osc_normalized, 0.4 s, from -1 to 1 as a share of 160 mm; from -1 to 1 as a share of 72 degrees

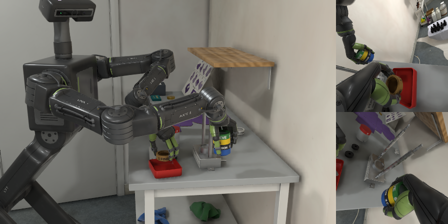R 609 -91 108, 14 -1 -99, 22 97 3, 50, tips 15 13 124, 21 77 126, 4 78 125, -13 71 121, -27 73 109. L 407 -70 64, 9 14 -99, -89 45 -2, 51, tips 16 -13 124, 24 -80 125, 7 -80 125, -10 -43 56, -22 -42 51. Base. Camera 598 -1274 558, -14 95 -27, 99 15 0

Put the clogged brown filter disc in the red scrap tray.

[0.000, 0.000, 0.000, 0.000, 0.000, 0.000, 0.28, 0.000, 0.000, 0.000, 0.000, 0.000, 0.000, 0.000, 0.000, 0.000, 0.000, 0.000, 0.000, 0.000, 0.000, 0.000, -0.003, -0.009, -0.022, 0.000, 0.003, -0.006, 0.24, 0.000, 0.000, 0.000, 0.000, 0.000, 0.000, 0.000, 0.000, 0.000, 0.000, 0.000, 0.000, 0.000, 0.000, 0.000, 0.000, 0.000, 0.000]
